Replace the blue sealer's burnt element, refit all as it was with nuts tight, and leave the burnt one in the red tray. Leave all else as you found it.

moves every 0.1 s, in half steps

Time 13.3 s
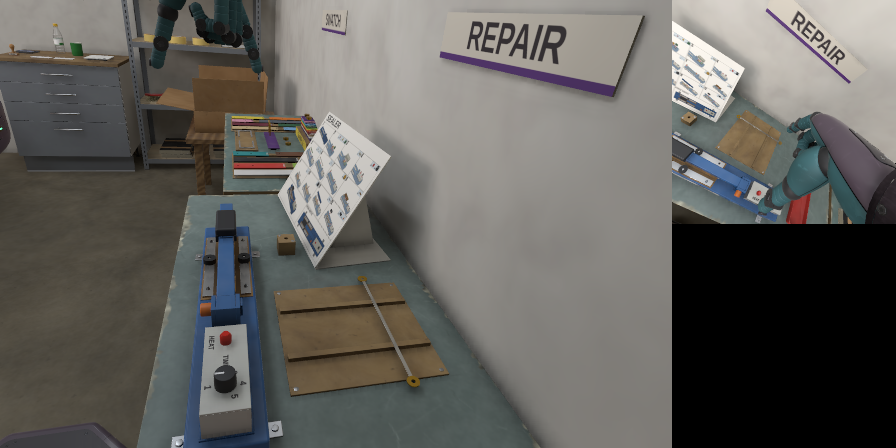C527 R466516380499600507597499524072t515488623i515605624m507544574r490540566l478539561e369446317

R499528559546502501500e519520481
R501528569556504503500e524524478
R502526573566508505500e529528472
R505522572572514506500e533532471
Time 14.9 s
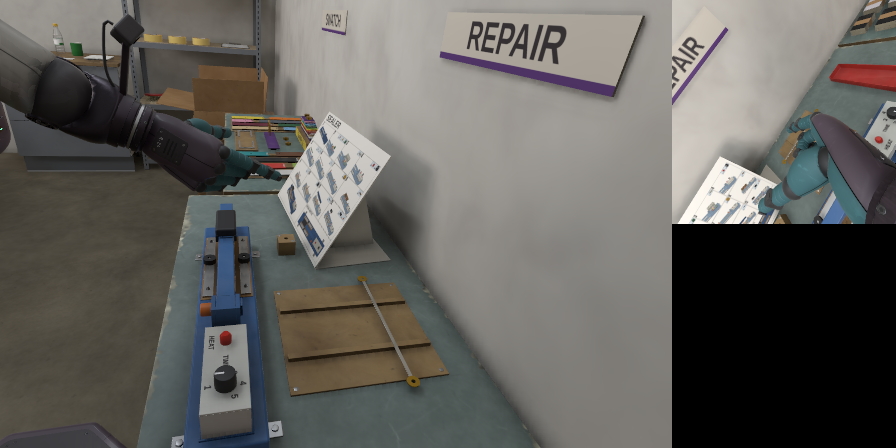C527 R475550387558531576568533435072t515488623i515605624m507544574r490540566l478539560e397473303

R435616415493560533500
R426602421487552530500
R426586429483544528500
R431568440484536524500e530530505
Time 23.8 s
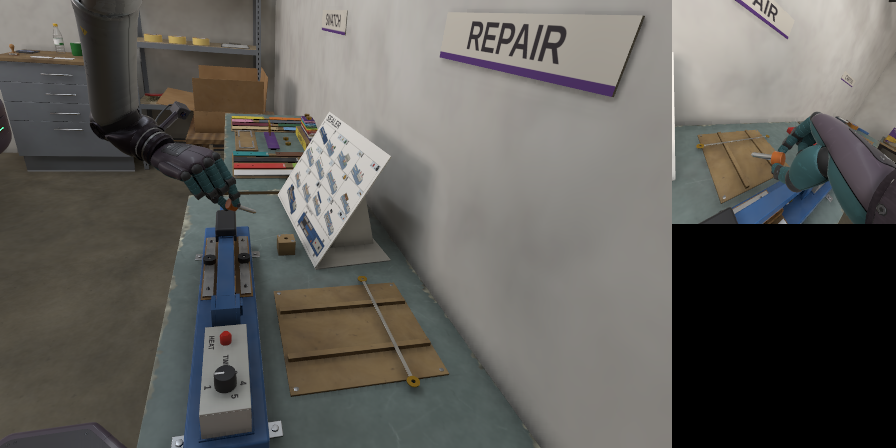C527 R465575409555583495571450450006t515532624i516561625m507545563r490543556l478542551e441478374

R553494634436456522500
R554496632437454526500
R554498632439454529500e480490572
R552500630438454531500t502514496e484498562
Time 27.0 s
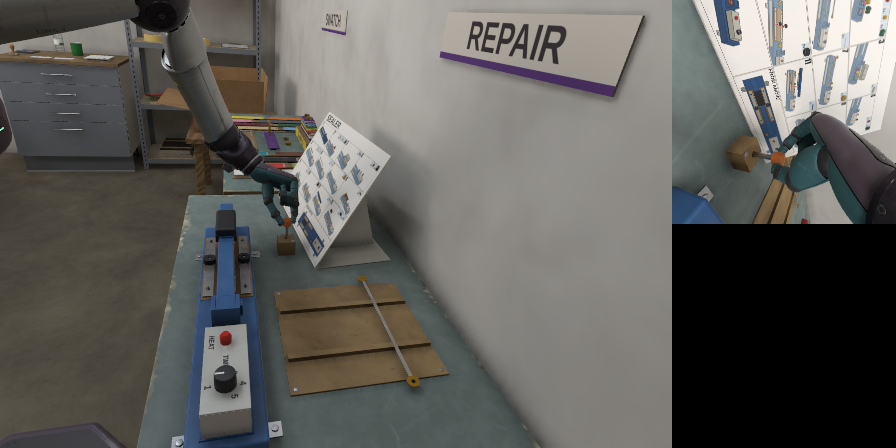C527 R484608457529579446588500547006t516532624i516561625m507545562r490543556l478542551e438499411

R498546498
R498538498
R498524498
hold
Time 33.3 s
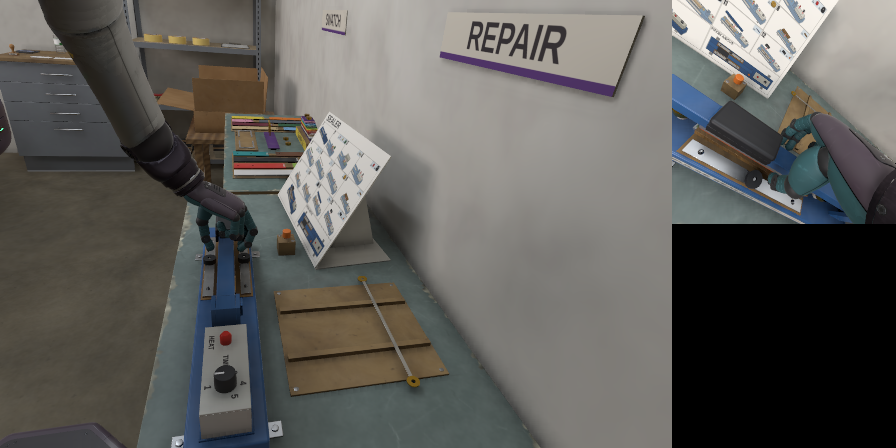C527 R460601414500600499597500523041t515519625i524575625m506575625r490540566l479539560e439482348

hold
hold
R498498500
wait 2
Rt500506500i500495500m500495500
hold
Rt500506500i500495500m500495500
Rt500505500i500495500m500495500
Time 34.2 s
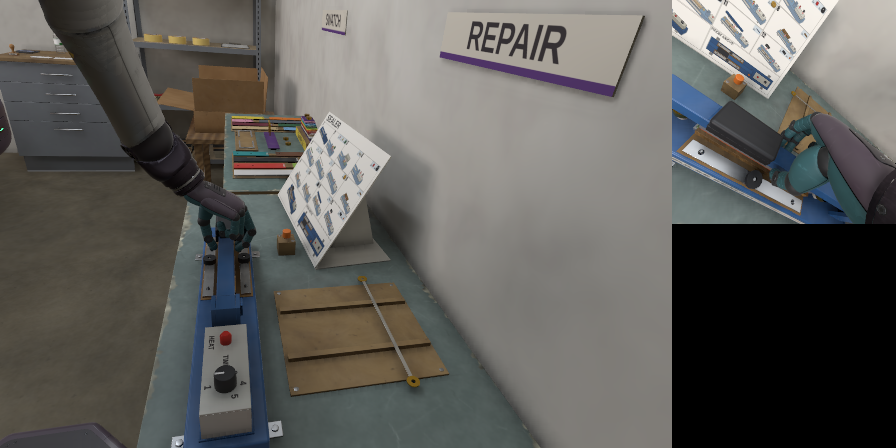C527 R460601414500600499597500523030t515525625i524570625m506570625r490540566l479539560e439482348

Rt500505500i500495500m500495500
Rt500505500i500495500m500495500
Rt500501500i500499500m500499500
R498500500t501512497i499495499m500495498r500500498l500500499
Rt502523492i499490496m500490495r500500497l500500497
Rt503529489i498486495m500486494
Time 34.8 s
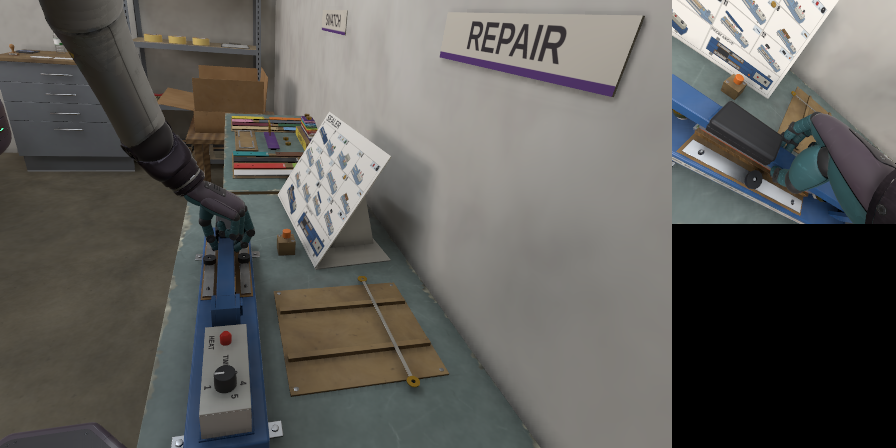C527 R460601414500600499597500523023t515528625i523566625m506567625r490540565l479539559e439482348

R498496500r500500497l501500497
R500482500i498485496m499486495r500500497l501501498
R500466500l501501498
R500446500502500498500r500500497l500500498
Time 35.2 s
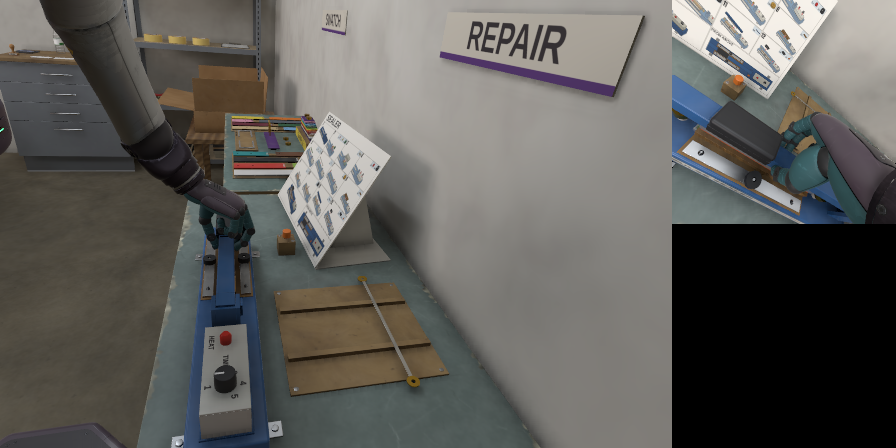C527 R460600414500600499597501522022t515529624i523566625m506566625r490540561l479540555e438480348

R498440500
R498450500r500500497l500500498
R498472500500500500500
hold
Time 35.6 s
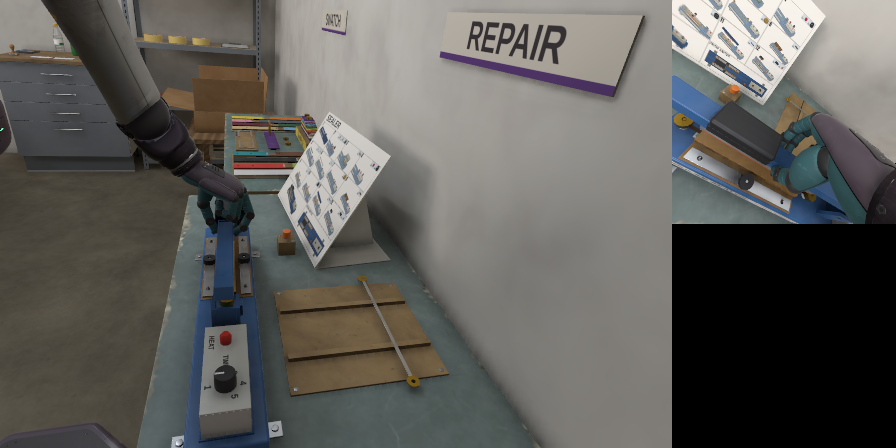C527 R460592414500600500597500522022t515529624i523566626m506566625r491540558l479540553e434472348

Rr499501498l500501498
hold
R498496498
R524496502r500502499l500501499e502504500
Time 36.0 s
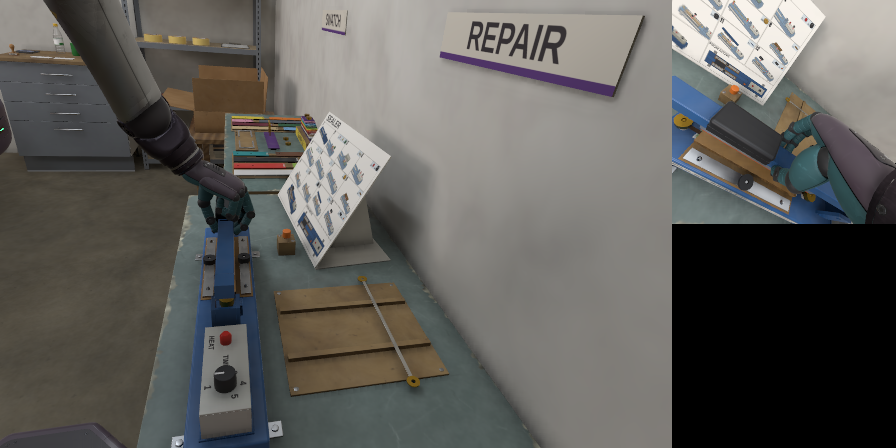C527 R460592414500600500597500522022t515529624i523566626m506566625r490541557l478541551e434472349

R563496510e505504509
R595498503
R603502486
R594506454502498500500
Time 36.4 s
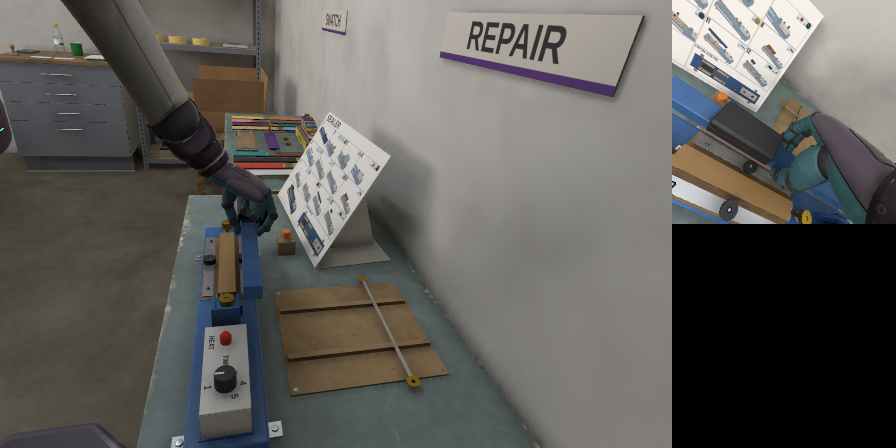C527 R472592415500600500597500523022t515529624i523566626m506566625r490543556l478542551e435473350

R585512427
R578514405e490514450
R575516399e490518450
R571522398e493524452
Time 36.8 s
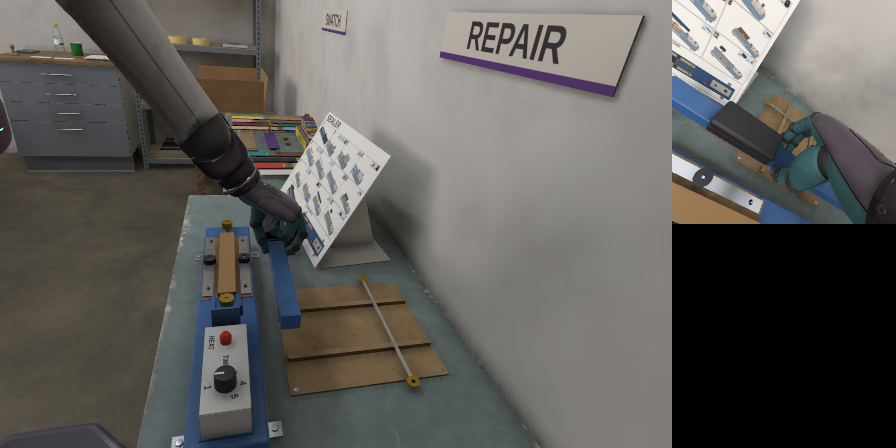C527 R487595402499600501597500523022t515529624i523566626m506566625r490543556l478542551e434474343

R564530405502500498500e496530459
R548552417e505552458
R531576432e512580453
R515588456e515592458
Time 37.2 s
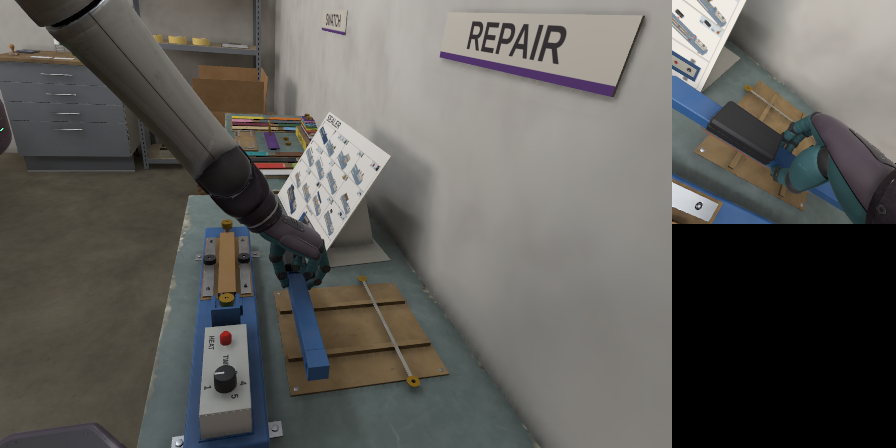C527 R496603387500600501597500523022t515529624i523566626m506566625r490543556l478542551e434482336

R506580477e514590466
R501556492
hold
hold
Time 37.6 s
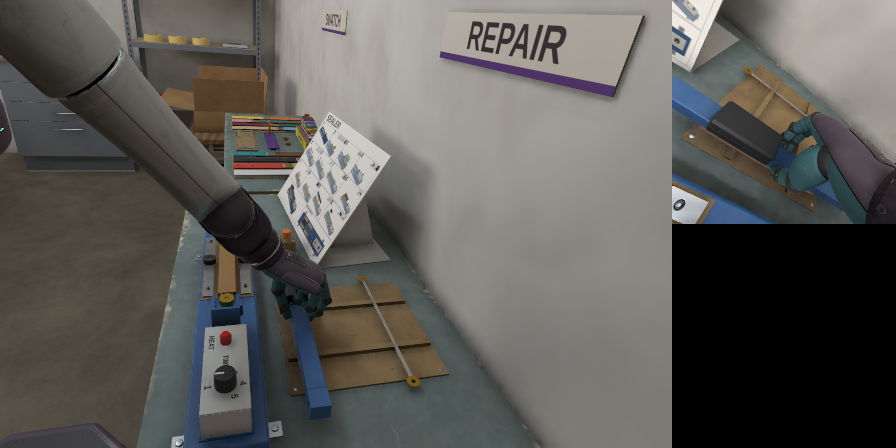C527 R497614384500600501597500523022t515529624i523566626m506566625r490543556l478542551e436494331

hold
R496498501
hold
R498500502t501520494i499490497m500490496
Rt500506499i500497499m500497499
Rt500499500i500501500m500501500
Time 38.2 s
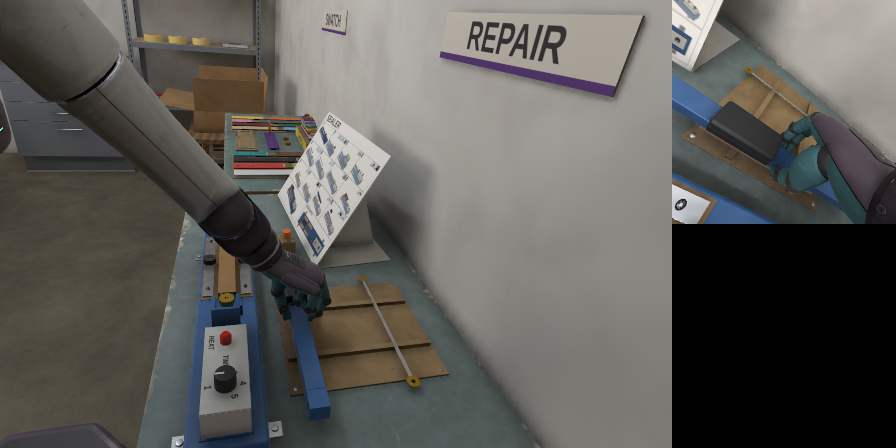C527 R497615384500600502597499523023t515528625i524566626m506566625r490543556l478542551e436495331

Rt500497500i500504500m500504500
Rt500494500i500505500m500505500
Rt500489500i500510500m500510500r500498503l500499501
Rt500492500i500506500m500506500r500498506l501498505
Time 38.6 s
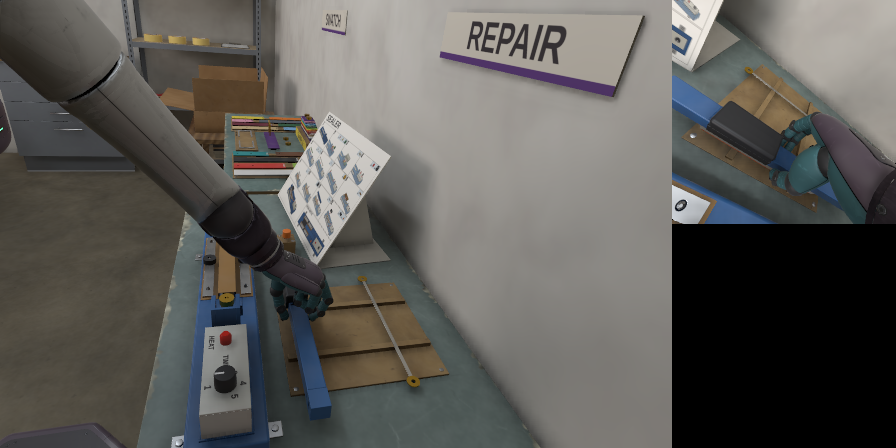C527 R497615384500600502597500523035t515522625i524572626m506572626r490542556l478542551e436495331

Rt500496500r500499505l500498504
Rr500500503l501498506
Rr500500502
R498494500r500500502l501500504
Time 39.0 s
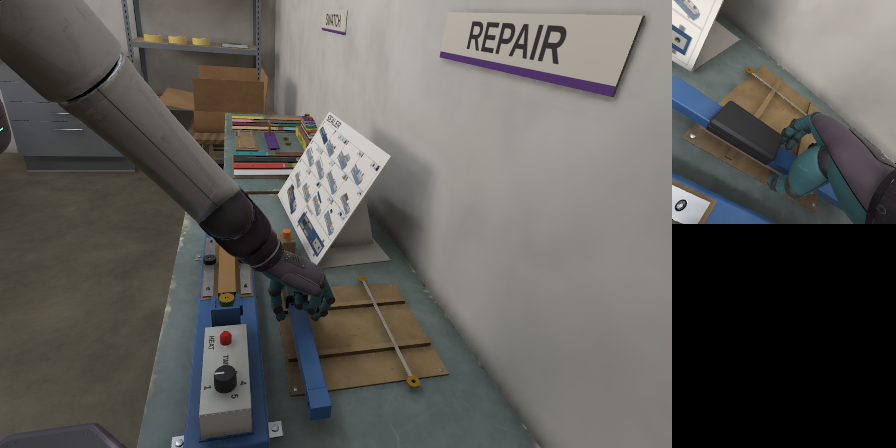C527 R497615384500600502597500523043t515518625i524576626m506576625r490541562l479539557e436495331

R496478499r500500502l500500502
R493456503r500500502
R484428514r500500502
R474410524
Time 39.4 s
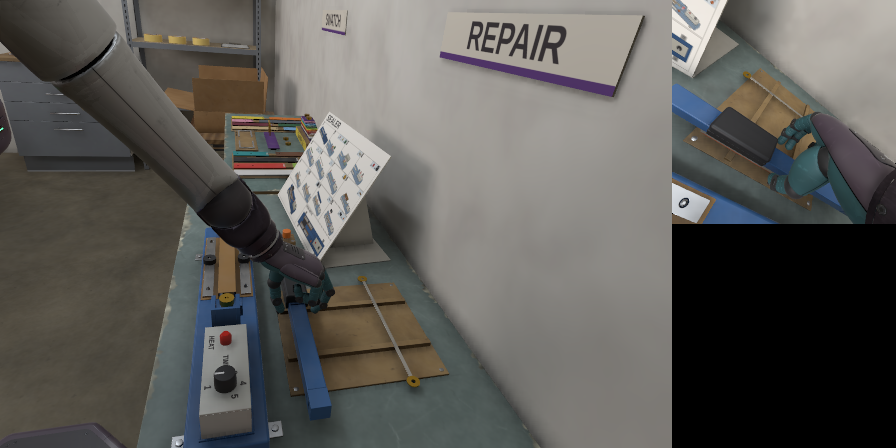C527 R496609385500600502597499523043t515518625i524576626m506576625r490541565l478539559e435489332

R464398533r500499501
R462402534i500499500r500499501e468402533
R472430524e476432524
hold
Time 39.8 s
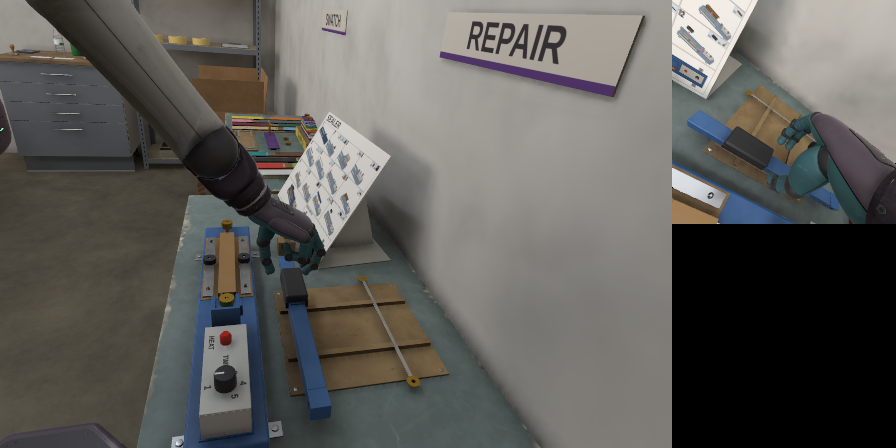C527 R491594390500600501597499523043t515518625i524575626m506576625r490540566l478539559e430473337

hold
R498498502
hold
hold
hold
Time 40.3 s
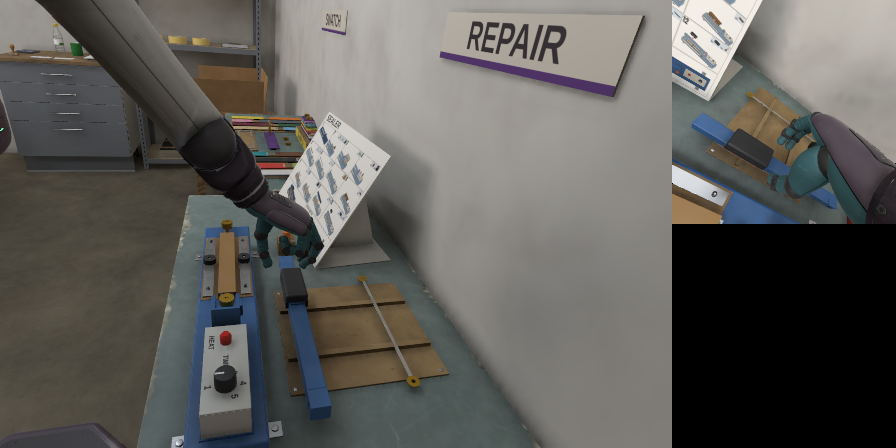C527 R490593391500600501597500523043t515518625i524575626m506576625r490540566l478539559e430472338

Ri500501500
Rt500496500i499506501m500494497
Rt500487501i497516501m499482486
Rt500477500i495524500m499471468
Rt500475498i494524497m500475460
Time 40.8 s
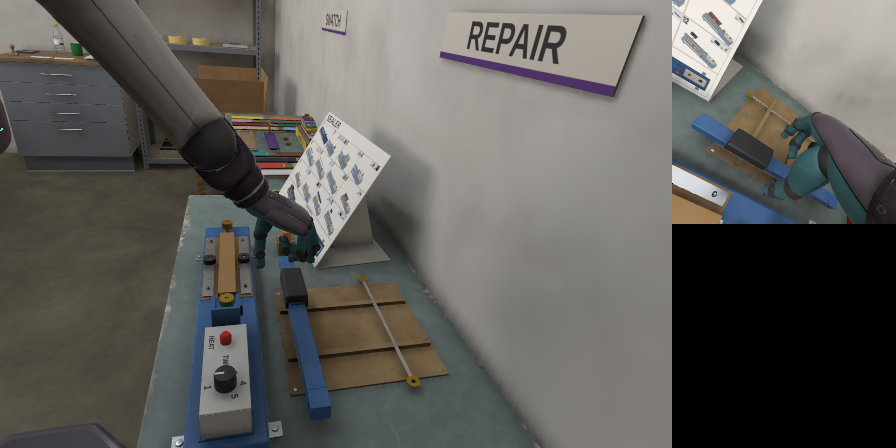C527 R490593391500600501597500523057t515501626i520596627m505551602r490540566l478539559e430472338

Rt500482497i494515496m501487469
Rm501497481
Rm500499491
Rm500500495
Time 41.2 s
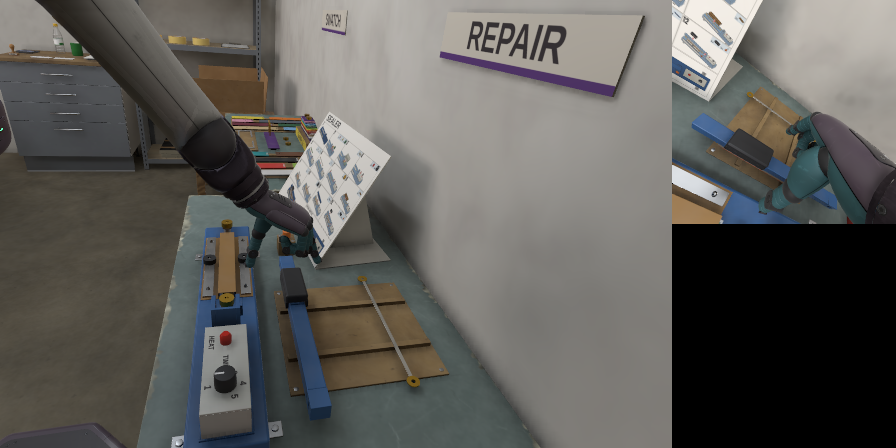C527 R490593391500600501597500523070t515488623i515602625m506544576r490540566l478539559e430472338

Ri500504499
hold
R496500501500506500500t500510502i500494501
R488502512500542500500t500516500i500489501
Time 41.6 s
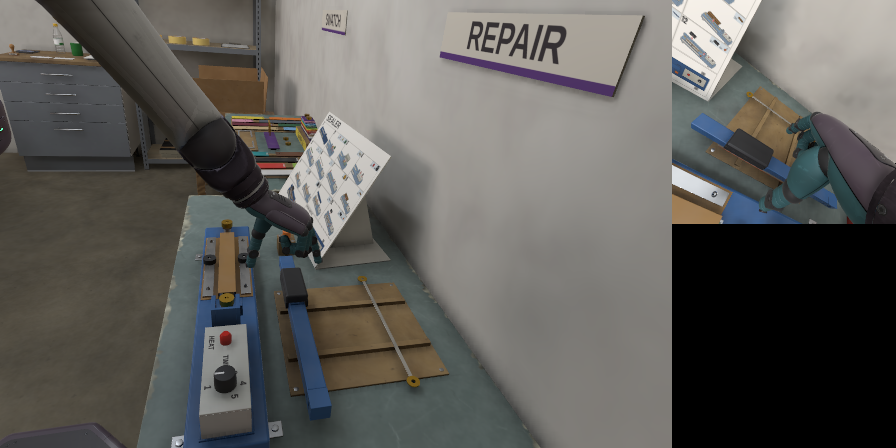C527 R490593391500600501598500522064t515493624i515600625m506544575r490540566l478539559e430472338

R478506525500584502500t500516498i500486500
R468510535500616502500t500512493i500488493e546528576
R463512539500628502500t501512485i500487485e552540591
R461512538498632502500t501510486i501489484e553552596
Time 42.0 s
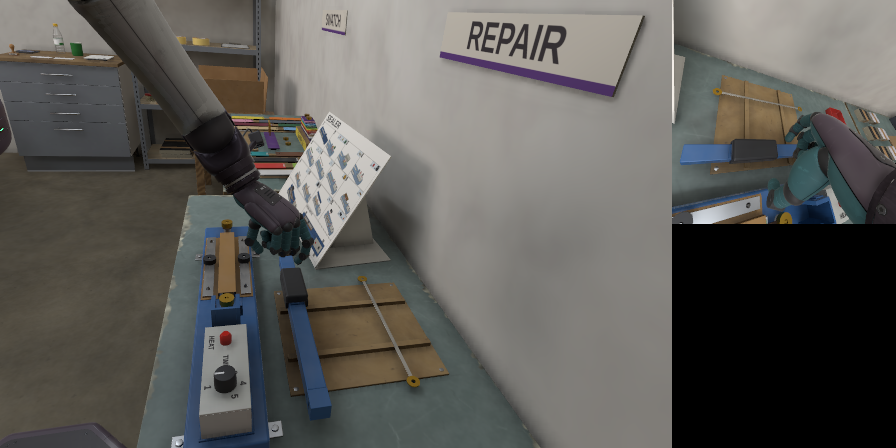C527 R487594395500600502595501469039t515510617i515584619m506544575r490540566l478539559e436475348

R459512538498632502500t501511489i501490489e549556597
R459512540497632504500i501492496e545566596
R461512542497632504500t500507498i500497499e539570587
R461512542497632504500t500501499i500499499e532574576
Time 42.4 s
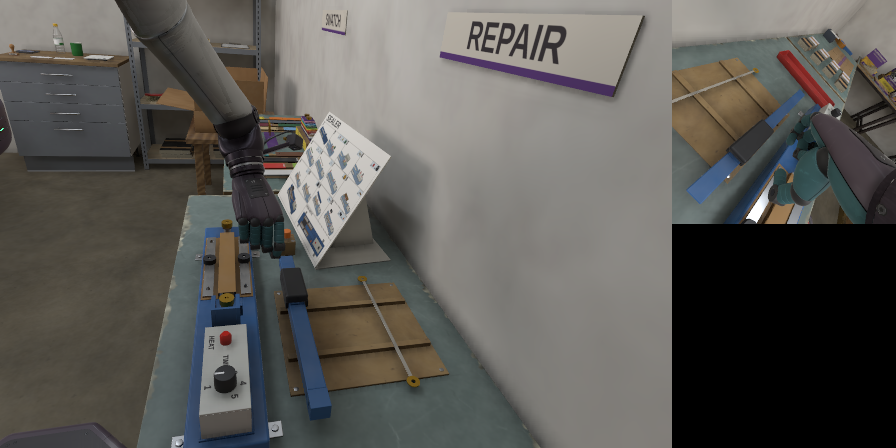C527 R480596403500600502539501408022t516521606i516573608m506544575r490540566l478539559e443485363

R463512543498634502500t501505499i501495498m500500498r500501498l500500499
R463512541498634502500t500499500i500498500m500500499r500501500l501500500
R465512541500632502500t500504499i501493498m500500498r500500499l501500499
R467512539500632502500t500499501i500501501m500500501r500500501l500500501
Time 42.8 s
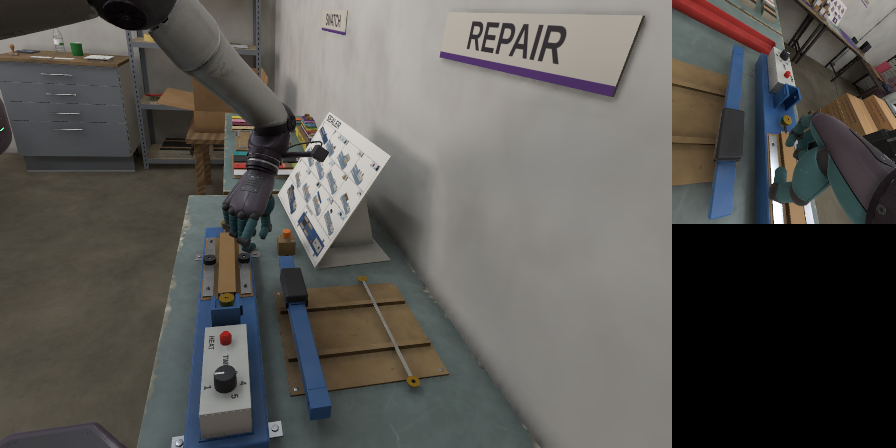C527 R474599410501600501464501407018t516524606i517568606m506544573r490540565l479539559e447496372

R467512539500630502500t501504499i501496499m500500499r500500499l500500499
R470512536500630502500t500499501i499503502m500500501r500500501l500500501
R472512534500630502500m500500501
R475516530500632500500i499503501
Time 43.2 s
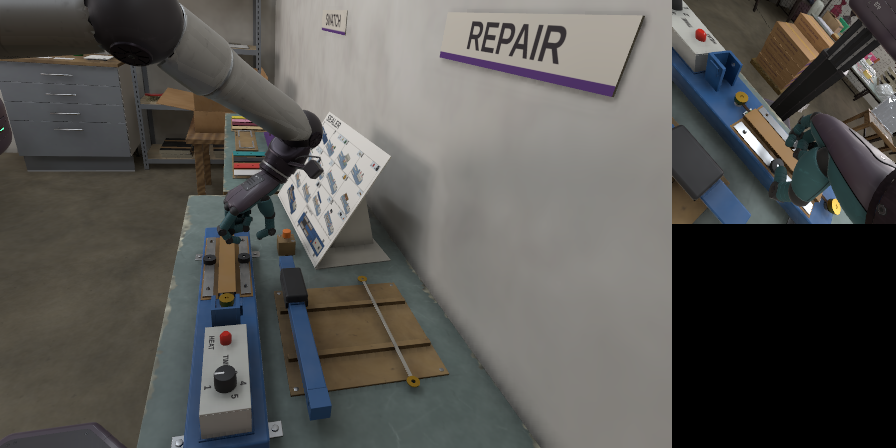C527 R470601416500600500410500457019t517524606i517570608m506544574r490540566l479539559e448505371

R479522527500632500500
R485532520500626500500
R492542511502616500500
R495550503502580500500
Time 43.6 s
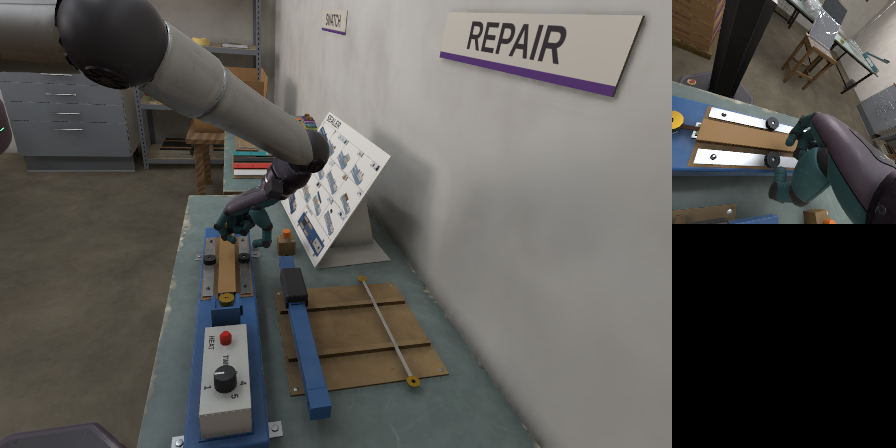C527 R467607420499600499404500527019t517523607i517571608m506544574r490540566l479539560e447510360

R498552498
R498538498502514498500
hold
R498506498500500498500
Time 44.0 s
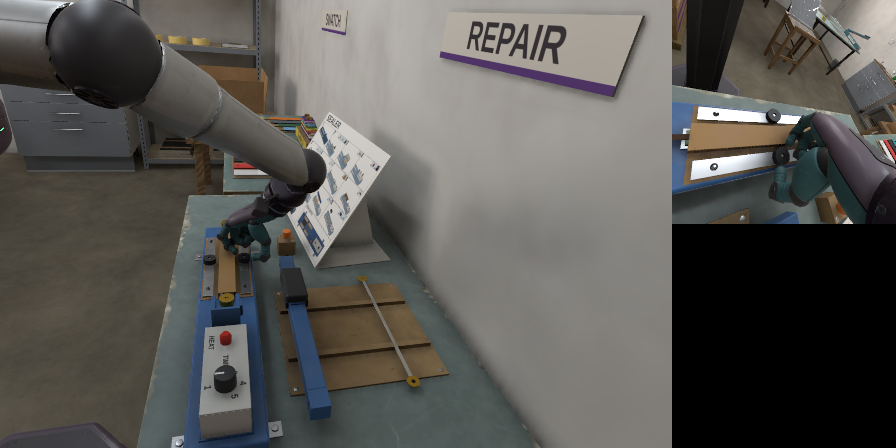C527 R468613420500600500407500538019t517523607i517571608m506544574r490540566l479539560e447514356

hold
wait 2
Rt501505500i501495500
hold
Ri501495500
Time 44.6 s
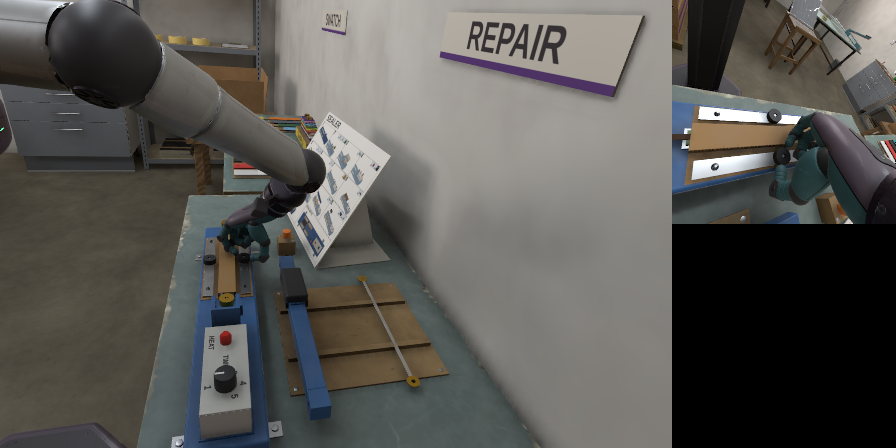C527 R467613420500600500407500537014t517526607i517567608m506544574r490540566l479539560e447514356

R498498500i500495500
Rt500501500i500495500
Rt500497500i499500500
Rt500500499i501498499m500500499r500500499l500500499
Rt500504498i501494497m500500497r500500497l500500497
Rt500508497i501491496l501500497
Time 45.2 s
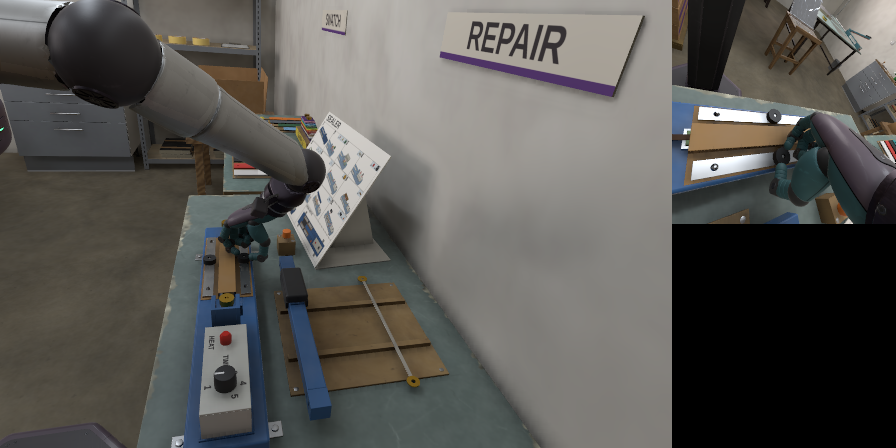C527 R467613420500600500407500537011t517528606i518564608m506544573r490540565l479539559e447514356

Rt500505498i501493497m500500497r500500497
Rt501508497i502491496m500500497r500500497l501501497
Rt500506498i501493497m500500497
R498500498500490500500t500503499i501495498m500500497r500500497
